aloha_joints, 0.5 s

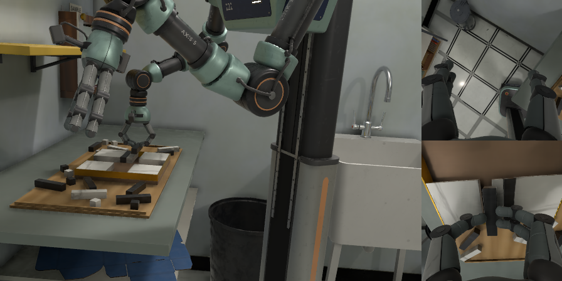R joints -32 47 105 41 -69 40, 268 -437 70, 0 0 -100, 88 -47 1, 14, tips 0 -17 130, 12 14 130, -12 14 130. L joints 16 -7 110 -17 -104 83, 545 244 290, 36 16 -92, 3 -99 -16, 126, tips 0 75 145, 12 -74 147, -12 -74 147. Torso joints 912. Base. Camera 614 866 410, -43 -88 -22, -90 42 6
[0.283, -0.125, 1.921, -0.292, -1.819, 1.456, 1.00, 0.000, 0.075, 0.145, 0.012, -0.074, 0.147, -0.012, -0.074, 0.147, -0.550, 0.819, 1.826, 0.723, -1.200, 0.694, 0.11, 0.000, -0.017, 0.130, 0.012, 0.014, 0.130, -0.012, 0.014, 0.130, 0.912, 0.000, 0.000, 0.000]

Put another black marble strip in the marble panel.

[0.283, -0.125, 1.920, -0.291, -1.818, 1.456, 1.00, 0.000, 0.075, 0.145, 0.012, -0.074, 0.147, -0.012, -0.074, 0.147, -0.543, 0.772, 1.842, 0.682, -1.226, 0.692, 0.00, 0.000, -0.006, 0.123, 0.012, 0.006, 0.126, -0.012, 0.006, 0.126, 0.912, 0.000, 0.000, 0.000]
